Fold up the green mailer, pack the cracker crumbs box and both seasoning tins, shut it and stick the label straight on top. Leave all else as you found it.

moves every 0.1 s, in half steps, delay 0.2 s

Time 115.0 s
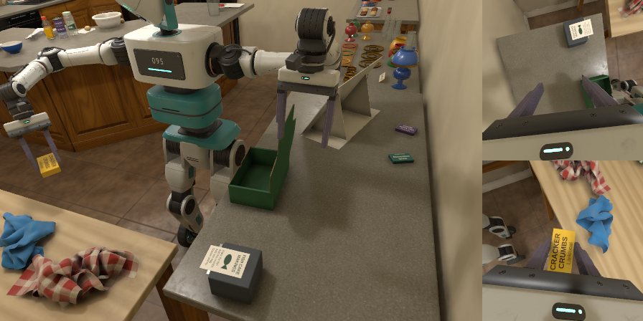C537 R324659473527589463419500442057e304598575 L534611420493599485409500543100e562587492

B444500513
B450500512
L500502497 B459499510
B472499507
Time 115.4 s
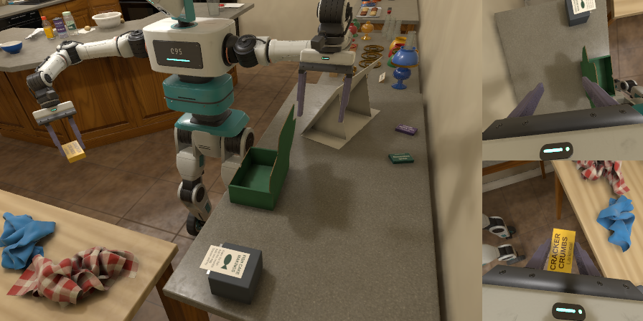C537 R337659490528589464421500439057e312598589 L549611445493599485408500539100e572587514

B486500504
B498500505
B503500515
B505500531
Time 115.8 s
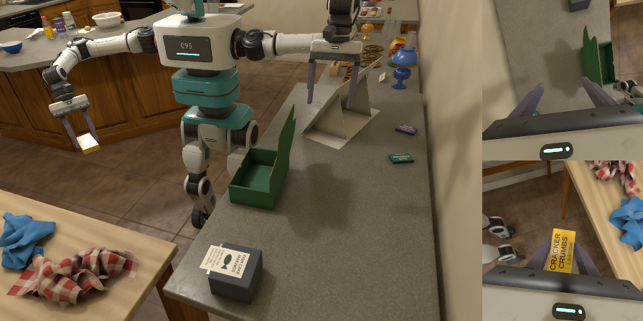C537 R344659500529589464422500437057e317598598 L557611460493599484407500537100e579587529

R503498500 L503498503500498500500 B505500546
L504500502 B506501557
L503500500 B507501564
R502500499 B508501568
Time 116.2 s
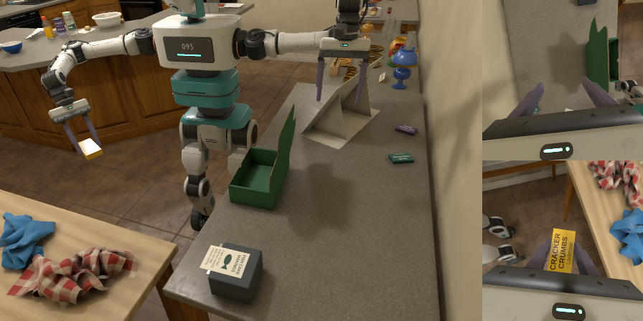C537 R352659489532589467428500431057e316598585 L567611467495599484404500528100e583587538

L501500502 B508500569
B508500567
B507500561
B506501551
